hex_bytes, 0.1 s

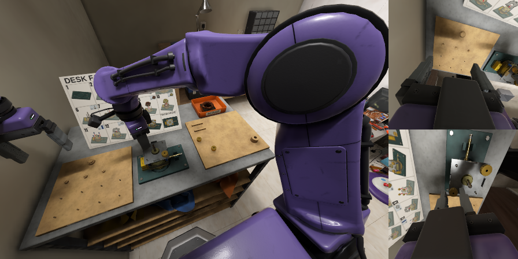R -178 357 285, 0 100 0, 59 0 -80, 31. L -415 300 208, 0 100 0, 92 0 39, 94. Base. Head -23 46. Camera 478, 0 72 70, 100 0 0

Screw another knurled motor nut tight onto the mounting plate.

8A384C7CE8027FF595ACE800800800800800800000800800800800800
